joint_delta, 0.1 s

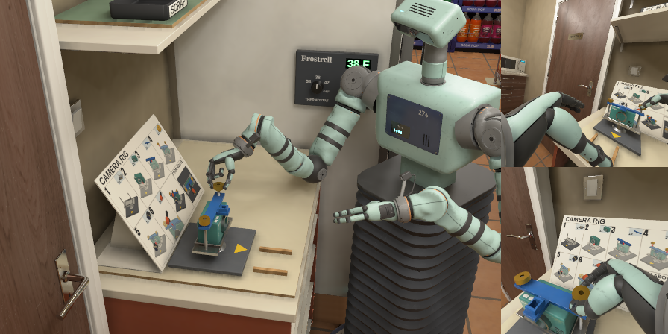R joints 38 4 12 108 28 -103 93, 602 -236 177, 51 45 -73, 66 -75 0, 14, tips 13 20 104, 13 55 105, 6 38 53. L joints 12 31 -16 135 45 -56 85, 434 88 183, 26 -86 -45, -95 -16 -25, 81, tips 13 10 103, 18 -89 104, 3 -89 105. Torso joints 280. Base. Camera 1340 871 952, -54 -70 -48, -79 61 -1

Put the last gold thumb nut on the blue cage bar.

R490516485498506511513486t501513497i502488496m500500500
